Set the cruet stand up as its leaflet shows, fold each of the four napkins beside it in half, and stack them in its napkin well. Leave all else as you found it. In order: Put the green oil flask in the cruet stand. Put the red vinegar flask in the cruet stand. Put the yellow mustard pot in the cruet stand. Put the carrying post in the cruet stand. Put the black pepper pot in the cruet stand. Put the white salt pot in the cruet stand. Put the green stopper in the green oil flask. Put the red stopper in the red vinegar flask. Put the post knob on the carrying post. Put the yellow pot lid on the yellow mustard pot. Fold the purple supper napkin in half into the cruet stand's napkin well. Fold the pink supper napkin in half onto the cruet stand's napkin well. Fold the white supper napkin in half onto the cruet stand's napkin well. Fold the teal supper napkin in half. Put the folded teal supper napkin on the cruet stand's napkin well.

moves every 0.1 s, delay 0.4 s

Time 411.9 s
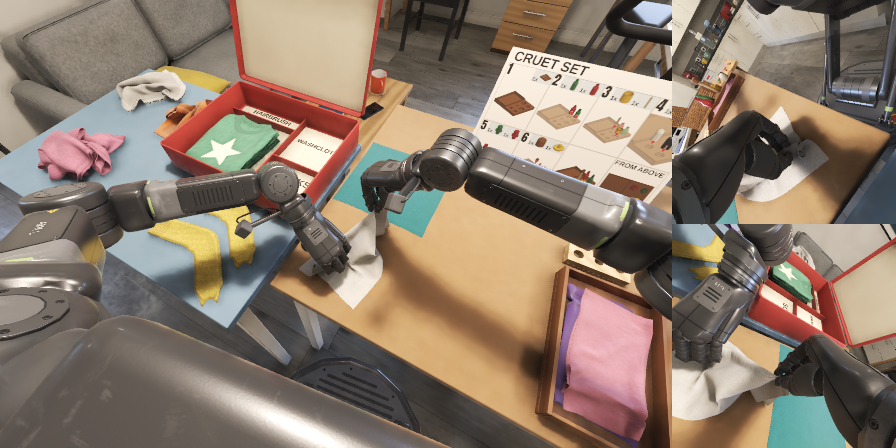C557 R521625346500600500428500570000t514542625i522552626m503550627r487547622l472549609e600572281 L494647323514598510437502578001t516458623i521444625m504442625r487446622l472444609e404587312 E520554

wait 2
R499496500 L500494498
R498494501 L500489497
R497492503 L500484497
R497491503 L500481496
R496490504500497500500 L500479495
R496489504500495500500 L500478495
R495489504500494500500 L500478495499497501500
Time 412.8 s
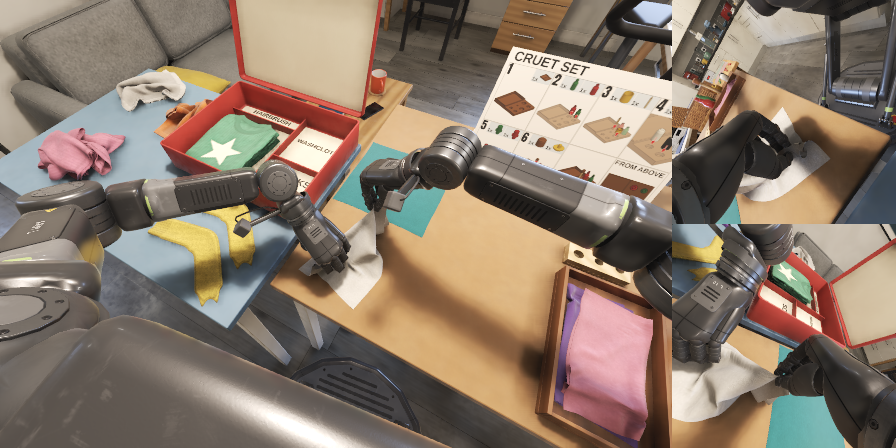C557 R520624347500600500428500570000t514542625i522552626m503550627r487547622l472549609e599572282 L493646323514598510437502578000t516458622i521444625m504442625r487447622l472444609e403586312 E520554

R495490503501494501500 L500478494498494501500
R495491503501493501500 L501478493498492502500
R496491503500493500500 L501478493498491502500
R495490503500493500500 L501479493497490502500
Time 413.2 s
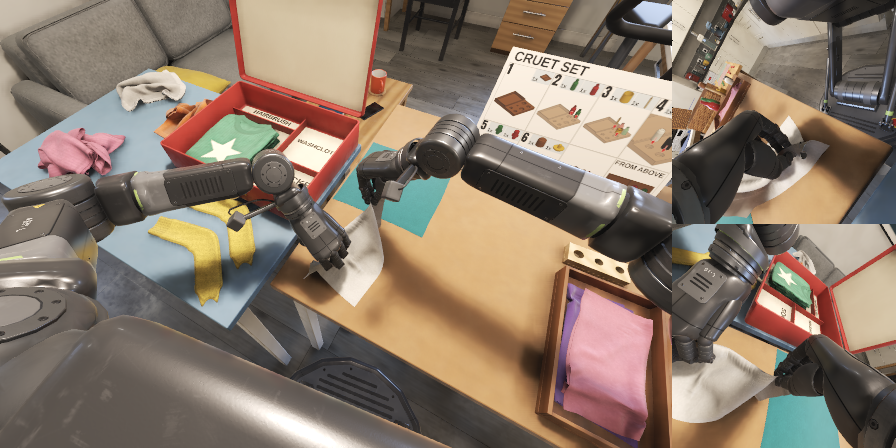C557 R518621348500600500426500567000t514542625i522552626m503550627r487547622l472549609e597570284 L493638321514598510437501578000t516458622i521444625m504442625r487447622l472444609e402583313 E520554

R495490503500494500500 L501480493497490502500
R495490503500494500500 L501481493497490503500
R496490503500494500500 L501480493498490503500
R496491503500493500500 L501480493498490502500
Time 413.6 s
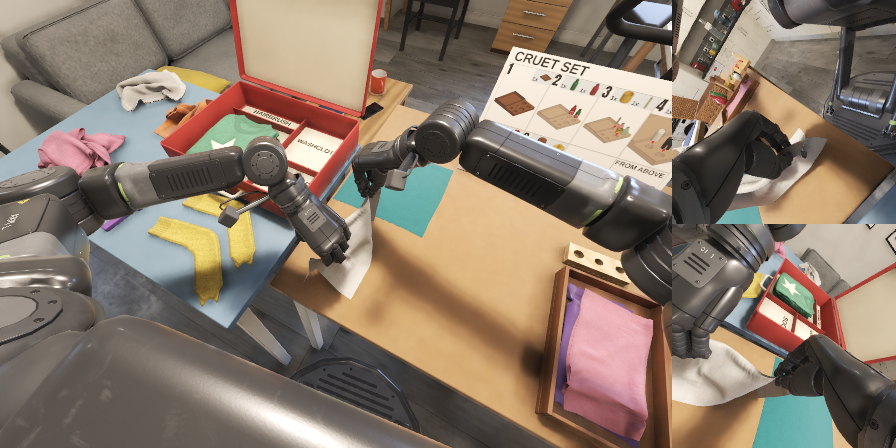C557 R516617350500600500420500559000t514542625i522552626m503550627r487547622l472549609e595569286 L493629319511599509429502570000t516458622i521444625m504442625r487447622l472444609e400580313 E520554

R495490502500493500500 L501481493497490502500
R495490502500494500500 L501481493497490502500
R496491503500494500500 L500480493498491502500
R496491503501494500500 L501481493498491502500
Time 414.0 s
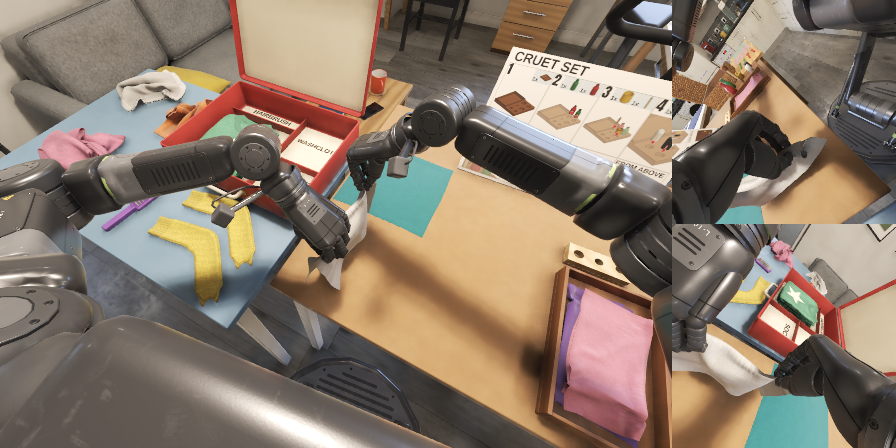C557 R514613352500600500415500552000t514542625i522552626m503550627r487547622l472549609e592567288 L493621316506600506419502559001t516458622i521444625m504442625r487447622l472444609e398577313 E520554

R496492502501495500500 L501484494498492502500
R497493502500496500500 L501487495498494502500
R498495501500497500500 L501490496498495501500l500501500
R499496500500498500500 L501494497
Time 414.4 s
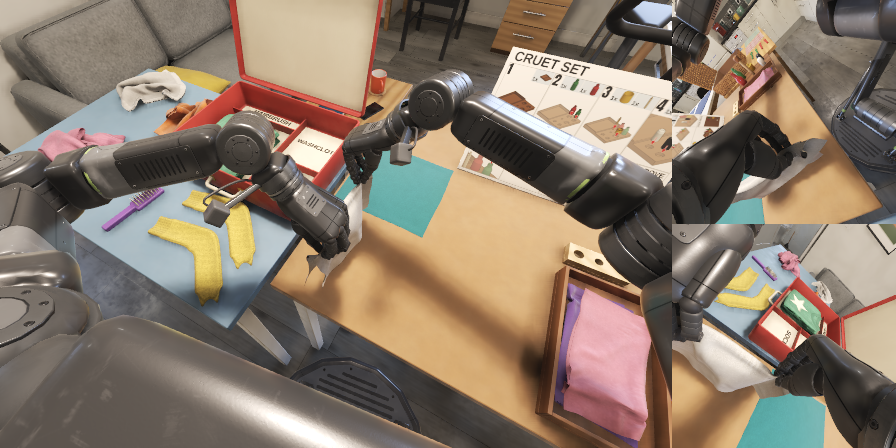C557 R512610354500600500410500544000t514542625i522552626m503550627r487547622l472549609e589566290 L493613314503600503412501547000t516458622i521444625m504442625r487447622l472444609e397573313 E520554

hold
hold
R501499499
hold
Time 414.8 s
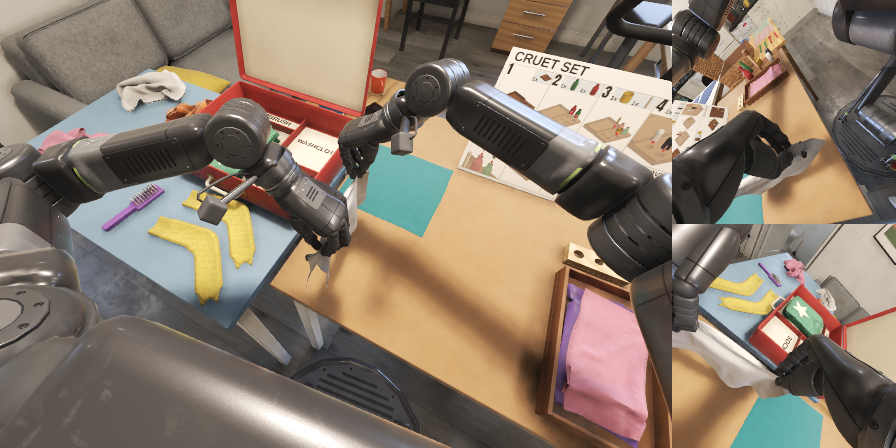C557 R510607355500600500407500538000t514542625i522552626m503550627r487547622l472549609e586565291 L493608312500600500408500538000t515458622i521444624m504442625r487447622l472445609e397572313 E520554

hold
R501499499 L500499498
R502499499
hold
R501499499
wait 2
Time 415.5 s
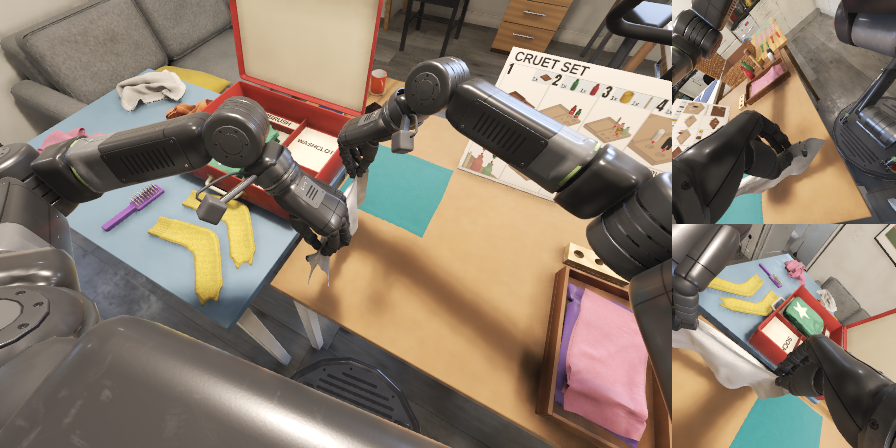C557 R510607355500600500407500537000t514542625i522552626m503550627r487547622l472549609e586565291 L493607312501600500407501538001t515459623i521444624m504442625r487447622l472445609e396571313 E520554

hold
hold
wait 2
B500497499
B500488496
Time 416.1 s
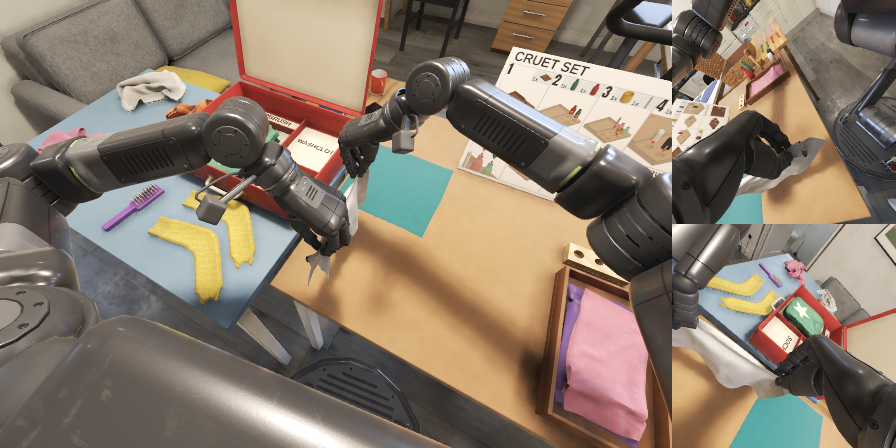C557 R510607355500600500407500537000t514542625i522552626m503550627r487547622l472549609e586565291 L493607312501600500407501538001t515459623i521444624m504442625r487447622l472445609e396571313 E520554

B499474492
B498460488
B497450484
B497441481
B497437480
L498500499 B497436480
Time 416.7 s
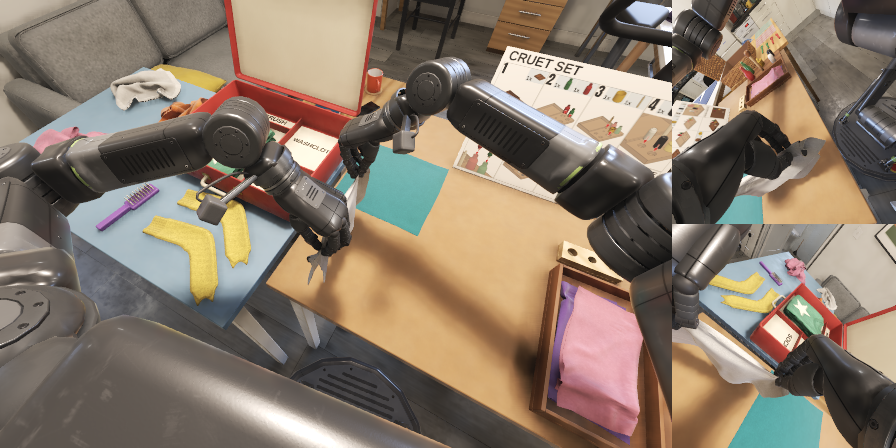C557 R512607354501600500407501537000t514542625i522552626m503550627r487547622l472549609e589565290 L494607311501600499407501537001t515459623i521444624m504442625r487447622l472445609e399571313 E520554

B496437480
B497442481
B497450484
B498461487
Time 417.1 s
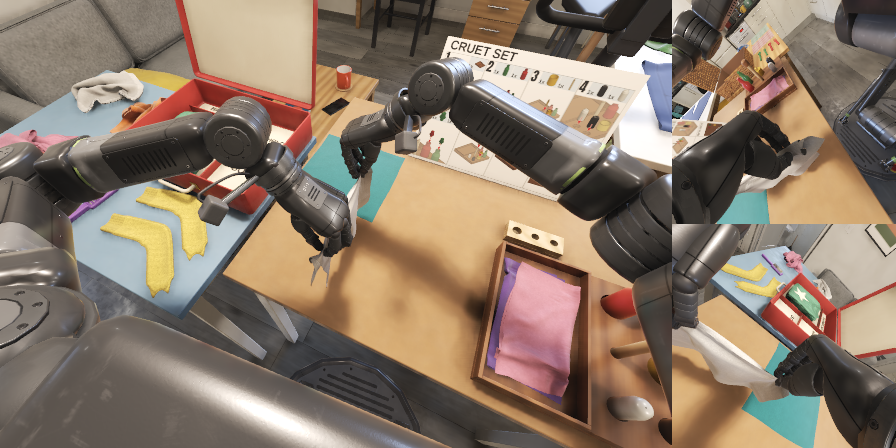C557 R511607355500600500407500537000t514542625i522552626m503550627r487547622l472549609e586565291 L493607311500600500407500538001t515459623i521444624m504442625r487447622l472445609e397572314 E520554

B499474491
Lt501494498i500505499m500502499 B500488496
Lt501492497i500506498
Lt502490496i500507498m500503499
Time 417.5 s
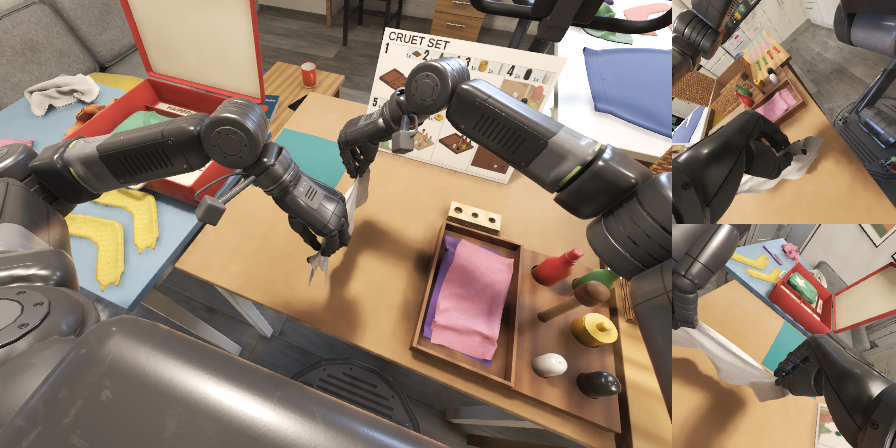C557 R510607355500600500407500537000t514542625i522552626m503550627r487547622l472549609e584565292 L492607312500600500407500538001t515459623i521444624m504442625r487447622l472445609e395571313 E520554

Lt501494499i500505499m500502500
Lt501497499i500503499m500501500
Lt501496499i500504499r500501499
Lt501495498m500502499r500502499l500501500
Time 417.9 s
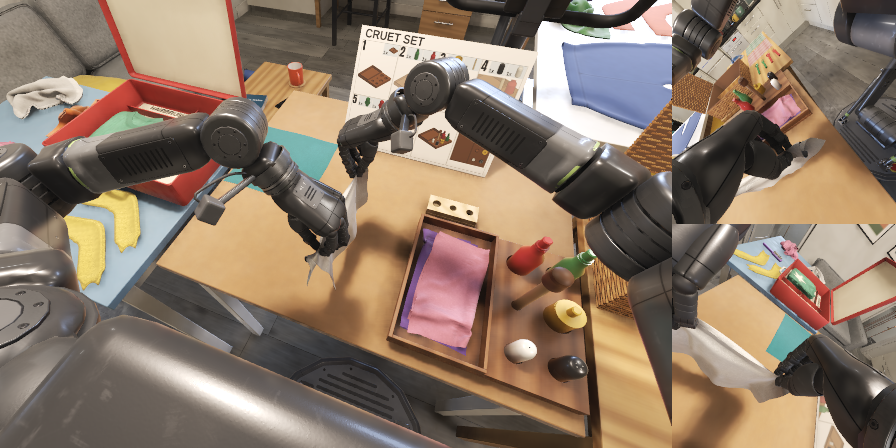C557 R510607355500600500407500537000t514542625i522552626m503550627r487547622l472549609e584565292 L492607312500600500407500537000t515459623i521444625m504443624r487447622l472445609e395571313 E520554

hold
hold
hold
Li499504499
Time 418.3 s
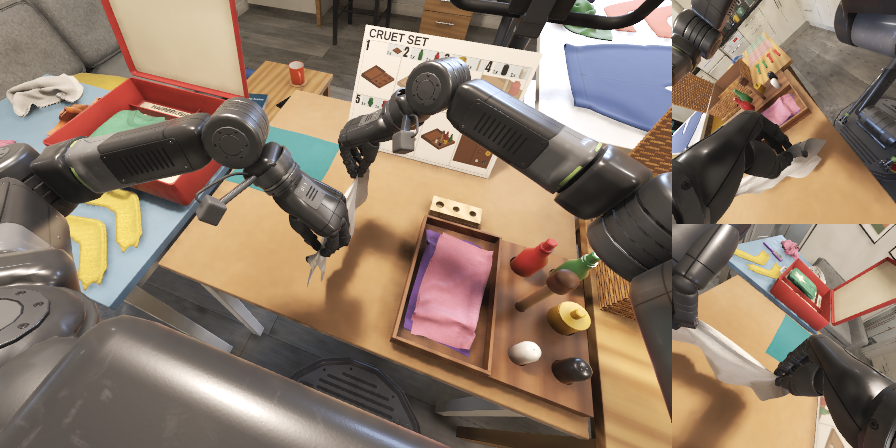C557 R511607355500600500407500537000t514542625i522552626m503550627r487547622l472549609e586565291 L493607312501600500407501537000t515459623i521444625m504443625r487447622l472445609e397571313 E520554

hold
hold
hold
hold
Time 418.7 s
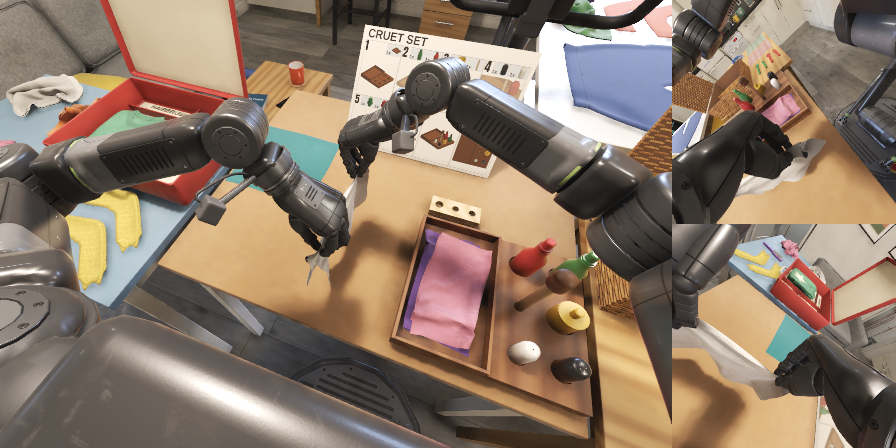C557 R510607355500600500407500537000t514542625i522552626m503550627r487547622l472549609e586565291 L493607312501600500407501538000t515459623i521445625m504443625r487448621l472446609e396571313 E520554

hold
hold
hold
hold
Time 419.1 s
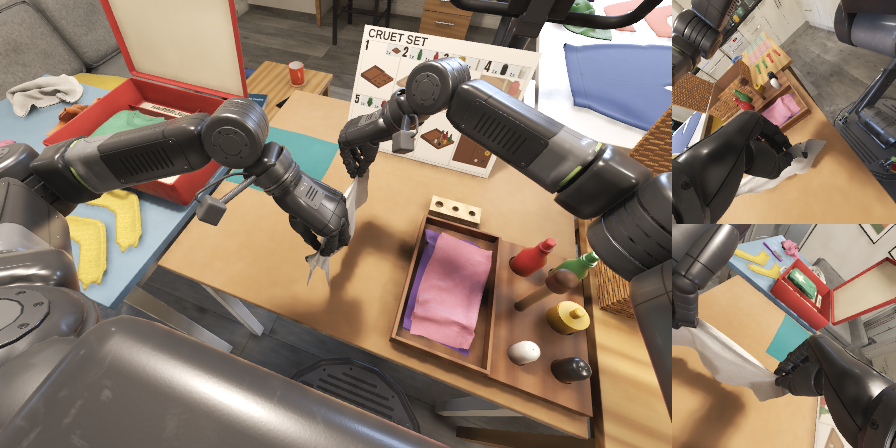C557 R510607355500600500407500537000t514542625i522552626m503550627r487547622l472549609e586565291 L493607312501600500407501538000t515459623i521445625m504443624r487448621l472446609e396571313 E520554

hold
hold
hold
hold
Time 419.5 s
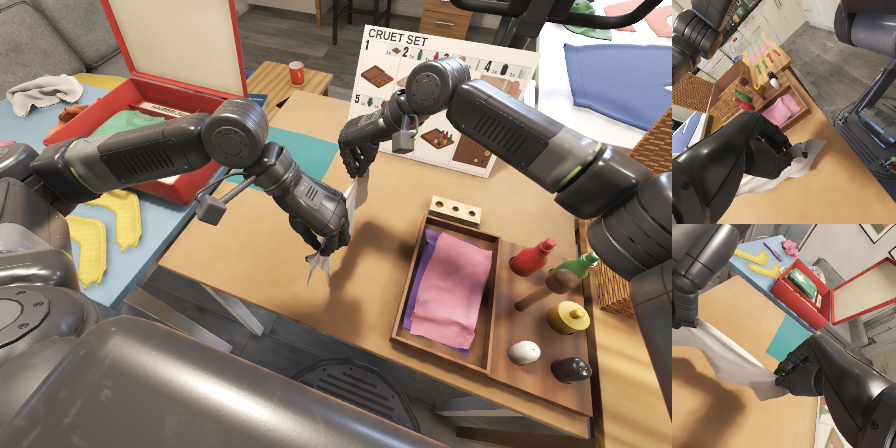C557 R510607355500600500407500537000t514542625i522552626m503550627r487547622l472549609e586565291 L493607312501600500407501538000t515459623i521445625m504443624r487448621l472446609e396571313 E520554

hold
hold
hold
R497500500 L497500500
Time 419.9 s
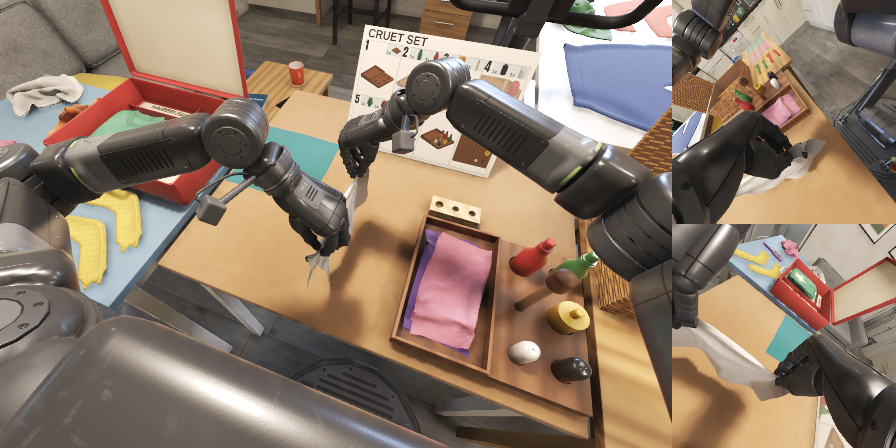C557 R510607355500600500407500537000t514542625i522552626m503550627r487547622l472549609e586565291 L493607312501600500407501538000t515459623i521445625m504443624r487448621l472446609e396571313 E520554

R493501501 L493501502
R488503503 L488503504
R485504504 L485504505
R482505505 L483505506
R481505506 L482506507
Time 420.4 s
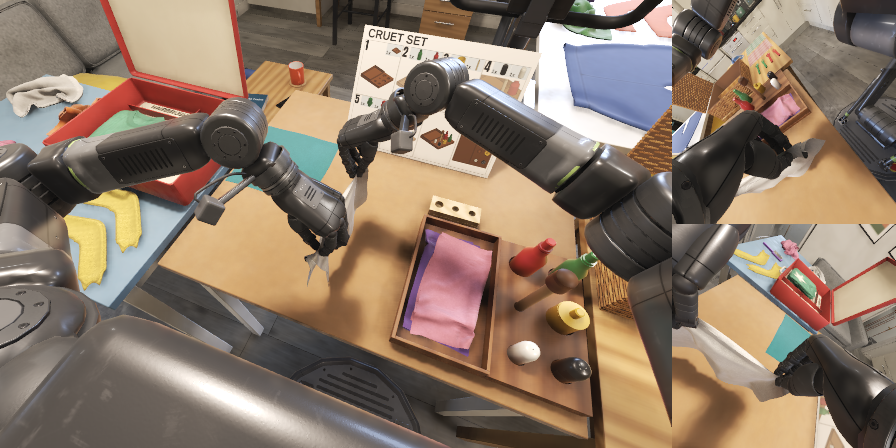C557 R509608355500600500407500537000t514542625i522552626m503550627r487547622l472549609e585565291 L492608312501600500407501538000t515459623i521445625m504443624r487448621l472446609e396571313 E520554

R480506506e479496507 L481506507500499501500
R482506505e481491507 L482506507
R486506504 L487508505
R492509502 L493510502
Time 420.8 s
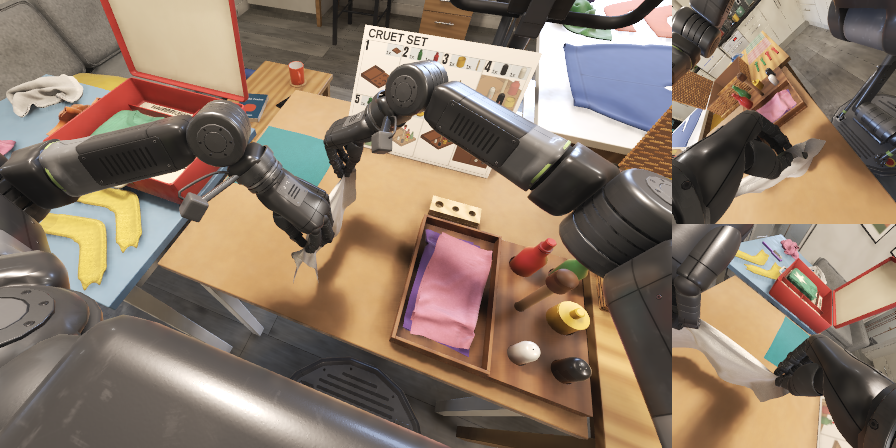C557 R503610358500600500407500537000t514542625i522552626m503550627r487547622l472549609e579566293 L486610315501600500407501538000t515459623i521445625m504443624r487448621l472446609e391569308 E520554

R499512499 L501512499
R506514496 L507514496501500500500
R511515494 L512516494
R513516494 L514516493
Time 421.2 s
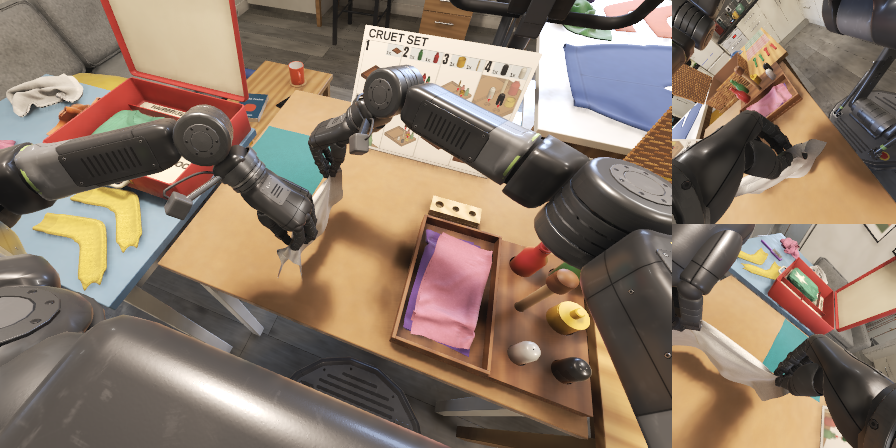C557 R496613360500600500407500537000t514542625i522552626m503550627r487547622l472549609e572564296 L479614318500600499407500537000t515459623i521445625m504443624r487448621l472446609e386566304 E520554

R514516494 L515516494
R515516493 L515515493
R515515493 L515515493
R516514492 L516514493
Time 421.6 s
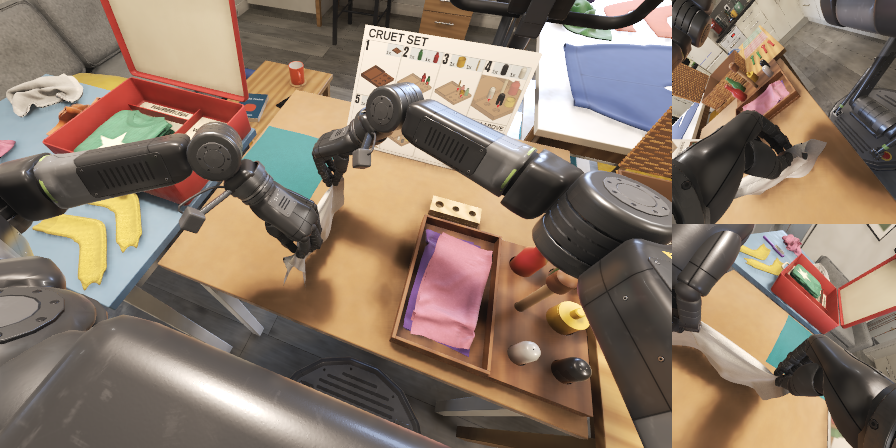C557 R498619359500600500407500537000t514542625i522552626m503550627r487547622l472549609e573568295 L482620316500600500407500537000t515459623i521445625m504444624r487449621l472446609e387569304 E520554

R516514492 L517514492
R517514492 L517513492
R517513493 L517513492500500501500
R517513493500499501500 L517513492
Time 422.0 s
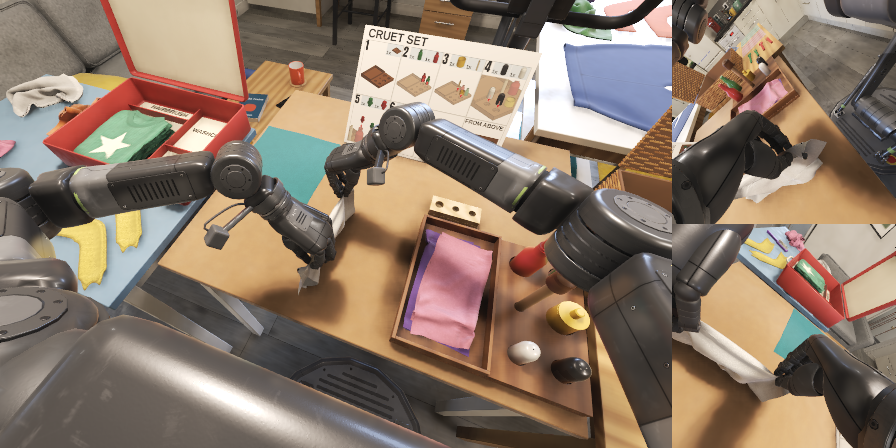C557 R505627356500600500407500537000t514542625i522552626m503550627r487547622l472549609e579573291 L489628314500600500407500537000t515459623i521445625m504444624r487449621l472446609e393576307 E520554

R518513493501500502500 L518513492501500502500
R518512492502500504500 L518513492502500503500
R518512492502500504500 L518512492502500504500
R518512492501500504500 L518512492502500504500
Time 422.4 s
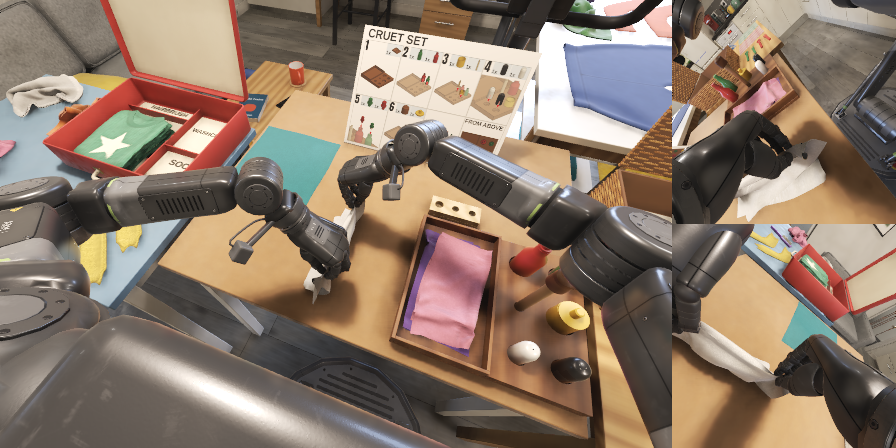C557 R511633354500600500407500537000t514542625i522552626m503550627r487547622l472549609e583576289 L495633311499600500407499537000t515459623i521445625m504444624r487449621l472446609e397581309 E520554

R518511492501500503500 L518511492502500504500
R518512491 L518512492502500504500
R517509492 L517511493502500503500e521509506
R515507493500500499500 L515510493502500503500
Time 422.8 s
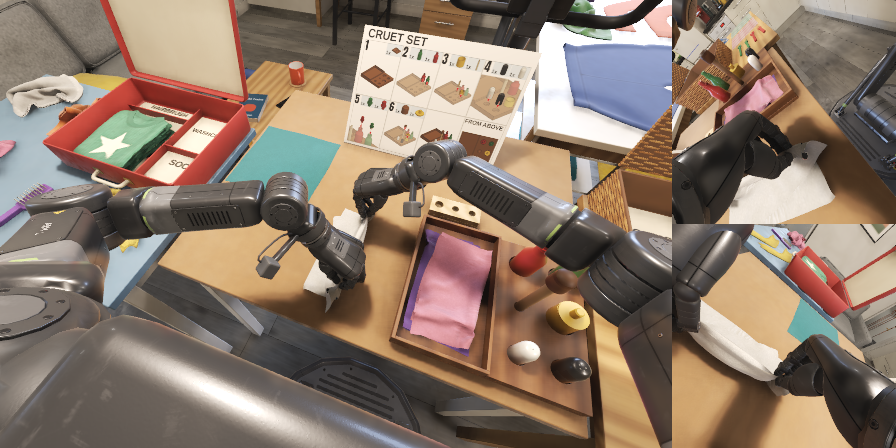C557 R518638351495600502407495537000t514542625i522552626m503550627r487547622l472549609e590581284 L502639308494600502407494537000t515459623i521445625m504444624r487449621l472446609e405588312 E520554

R513505495499500498500 L512507495
R509504495 L509505495501500502500
R505501497 L505502497
hold
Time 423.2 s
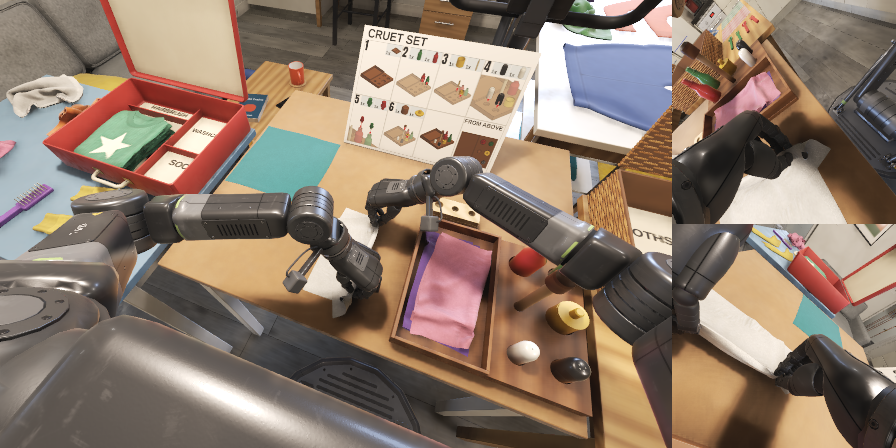C557 R525643348493600503407493537000t514542625i522552626m503550627r487547622l472549609e595585279 L509644306489599504408488537000t515459623i521445625m504444624r487449621l472446609e414593315 E520554

hold
hold
hold
Lt501495499
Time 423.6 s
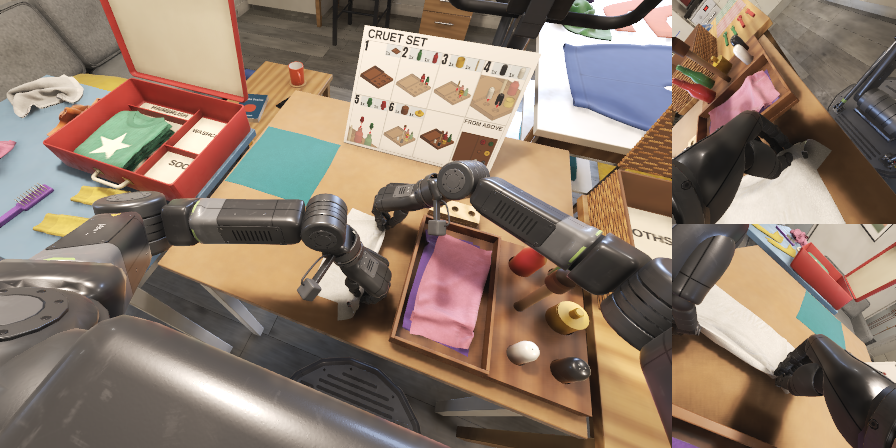C557 R528645347495600502407494537000t514542625i522552626m503550627r487547622l472549609e597585277 L512646305487599505408486536000t515459623i521445625m504444624r487449621l472446609e420596316 E520554

Lt501498500i500502499m501500500r500498501l500498500
Lt500503501i500498500m500498501r500494501l500494500
Lt500507501i500496500m500496501r500491500l501493500
Lt500508501i500495500l500493500
hold
Lt500502500
Ll500499500
Lt500502500i500498500m500498500r500497500l500497500
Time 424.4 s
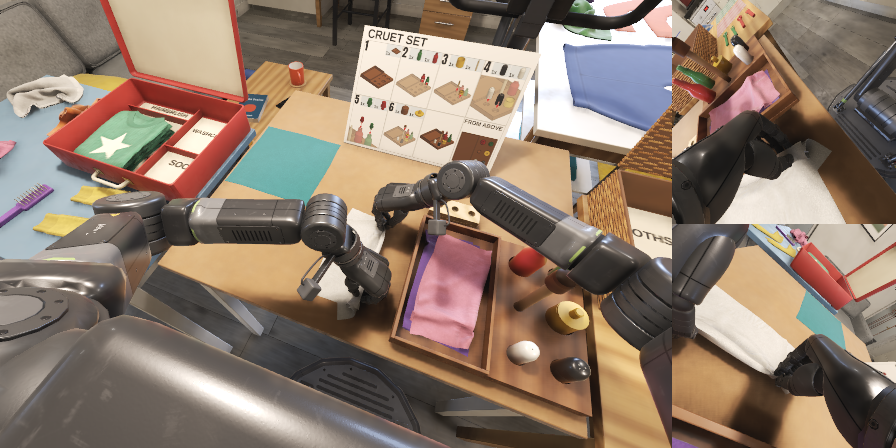C557 R528645347495600502407495537000t514542625i522552626m503550627r487547622l472549609e597585277 L512646305487599505408486536007t515463624i521442625m504441625r487442622l473440609e420596316 E520554

L500498499t500504500i500496500m500496500r500496500l500496500
L500497499
L500493499
L500490499499500499500
L498489499498499494500
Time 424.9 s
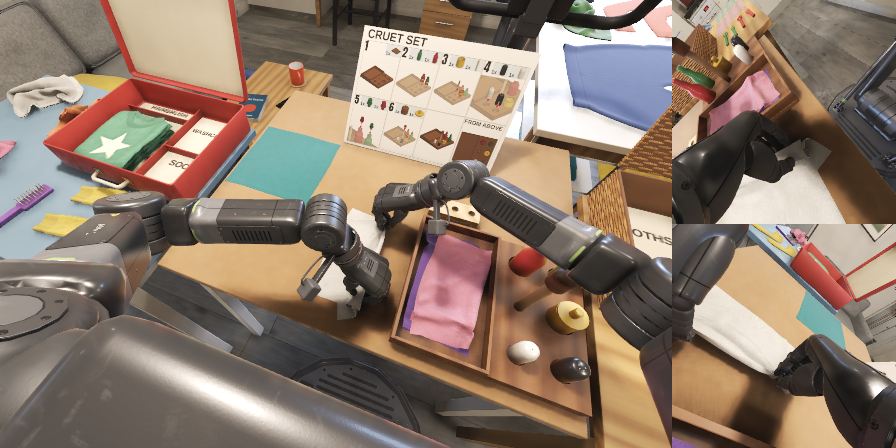C557 R528645347495600502407495537000t514542625i522552626m503550627r487547622l472549609e597585277 L512646305487599505408486536014t515467624i521439625m504439625r487438621l472436609e420596316 E520554

L495491498496497488500
R500499499 L492495497495496486500
R500499499 L491498497495497486500
L491499497495497486500
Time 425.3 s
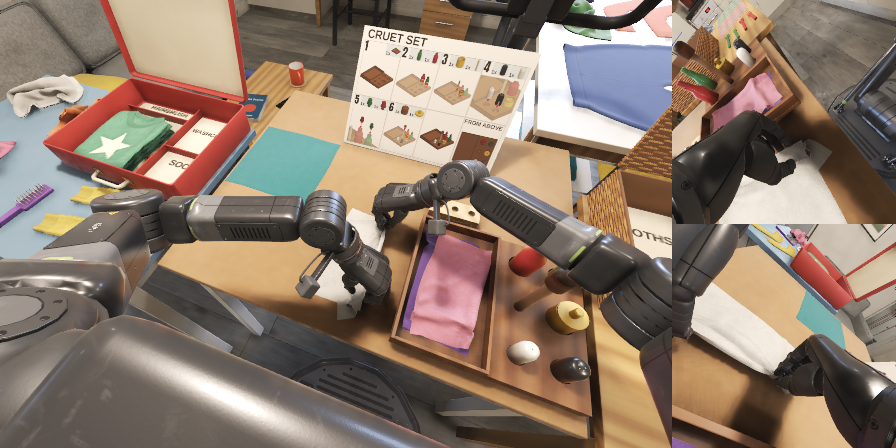C557 R528645347495600502407494537000t514542625i522552626m503550627r487547622l472549609e597585277 L512644305488599504408487536020t515470624i521436625m504436626r487435621l472433609e419595316 E520554

L492500498495496486500
L495500498496497489500
L497500498498498492500
L498499498
